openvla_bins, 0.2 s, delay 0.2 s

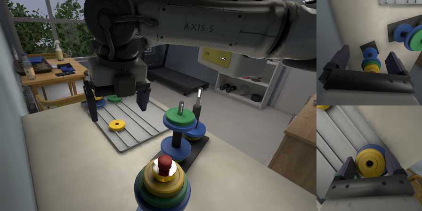R -362 -63 915, 5 99 -10, -98 3 -17, 76. L -85 2 344, -14 79 60, 88 -18 44, 94. Base. Camera 479, 6 -88 -48

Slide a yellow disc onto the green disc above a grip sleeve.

148 112 99 128 117 121 178 128 128 128 128 128 128 255 128 128 128
